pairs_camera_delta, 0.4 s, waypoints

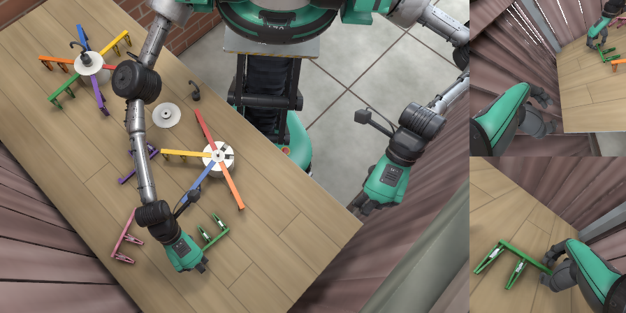R -108 268 969, 2 36 93, 63 72 -29, 20, tips 15 30 124, 23 65 125, 6 67 125, -10 40 66, -21 39 59. L 295 86 814, 1 35 94, 41 -85 32, 32, tips 15 -23 124, 24 -70 126, 6 -70 126, -9 -40 66, -21 -39 60. Base. Camera 1023, 0 -35 -94

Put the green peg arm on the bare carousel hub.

R: position x=+0 y=+2 z=+5 rotation rx=-0.1 ry=+0.0 rz=+0.0 grip=+2 thumb thumb_x=+0 thumb_y=-2 thumb_z=+0 index index_x=+0 index_y=+0 index_z=+0 middle middle_x=+0 middle_y=-1 middle_z=+0 ring ring_x=+0 ring_y=+1 ring_z=+0 little little_x=+0 little_y=+0 little_z=+0 | L: position x=+0 y=+0 z=+0 rotation rx=-0.1 ry=+0.0 rz=+0.0 thumb thumb_x=+0 thumb_y=+0 thumb_z=+1 ring ring_x=-1 ring_y=+0 ring_z=+0 little little_x=+0 little_y=+0 little_z=+0 | base forward=+0 left=+0 turn_left=+0.0
